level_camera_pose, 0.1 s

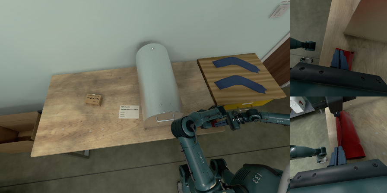R 470 887 274, -74 67 -6, -9 -1 100, 2. L 307 880 276, -45 89 -4, -10 0 99, 3. Base. Camera 1728, -1 87 49, 100 1 0
R617722318426567494491499600002 L577720319455589496490500599003 B500500500

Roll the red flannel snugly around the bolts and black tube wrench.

R618722317426567494491500600014 L577720318455589496490500599013
